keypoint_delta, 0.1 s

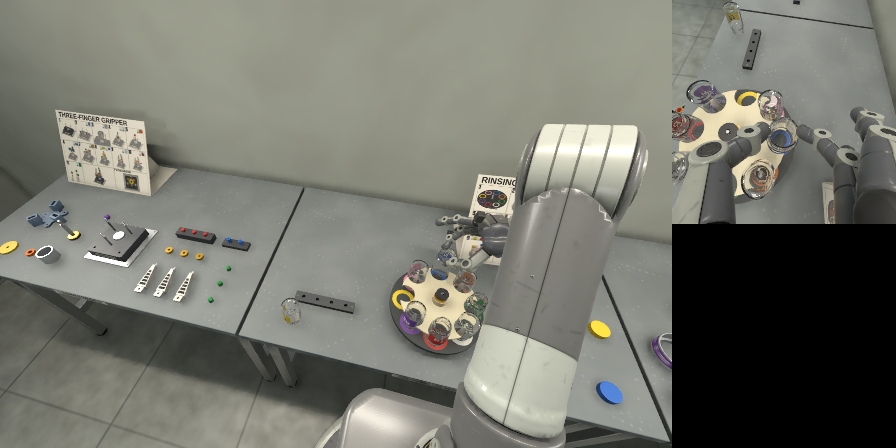R 321 673 490, -65 75 13, 16 -3 99, 34, tips 0 -30 175, 30 95 176, 0 27 178, -30 94 176. Base. Camera 855, 0 75 66, 100 0 0

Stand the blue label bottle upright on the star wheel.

R502507498501498516496499487t500520493i500500500m500468486r500500500 B500500500
